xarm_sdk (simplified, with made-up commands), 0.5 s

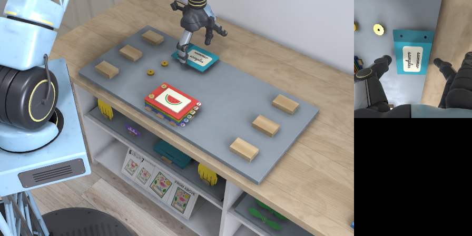R 609 369 70, 1 1 -100, 85 53 2, 111, tips 0 -68 176, 30 124 157, 0 66 178, -30 123 159. Camera 183 -741 973, 21 66 -72, 95 -31 0
arm.set_servo_cartesian([608.6, 369.0, 70.0, 179.0, -0.3, 122.2])
arm.set_gripper_position(619)
arm.move_thumb(0.0, -68.2, 176.4)
arm.move_index(30.3, 124.5, 157.2)
arm.move_middle(0.0, 65.9, 178.0)
arm.move_ring(-30.3, 122.8, 158.8)

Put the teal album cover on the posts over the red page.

arm.set_servo_cartesian([608.7, 369.4, 54.5, 179.0, -0.3, 122.2])
arm.set_gripper_position(604)
arm.move_thumb(0.0, -65.3, 175.4)
arm.move_index(30.3, 124.6, 157.5)
arm.move_middle(0.0, 63.9, 178.0)
arm.move_ring(-30.3, 125.2, 156.4)
